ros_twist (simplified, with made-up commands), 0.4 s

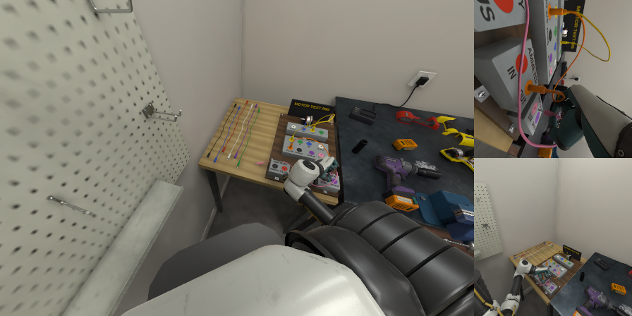R 224 -528 84, -50 -64 -59, 77 -64 5, 0, tips 17 36 106, 19 55 108, 6 45 63, -10 43 56, -22 42 51. Base. Head -22 53. Camera 60 -32 666, 55 -22 -81, -37 -93 0

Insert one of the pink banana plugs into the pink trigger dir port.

twist: {linear: {x: -0.003, y: -0.005, z: -0.021}, angular: {x: -0.03, y: -0.02, z: 0.00}}
gripper: {position: 0.000}
thumb: {thumb_x: 0.000, thumb_y: 0.000, thumb_z: 0.000}
index: {index_x: 0.000, index_y: 0.000, index_z: 0.000}
middle: {middle_x: 0.000, middle_y: 0.000, middle_z: 0.000}
ring: {ring_x: 0.000, ring_y: 0.000, ring_z: 0.000}
little: {little_x: 0.000, little_y: 0.000, little_z: 0.000}
cmd_vel: {linear: {x: 0.000, y: 0.000}, angular: {z: 0.000}}
head: {pan: 0.00, tilt: 0.00}
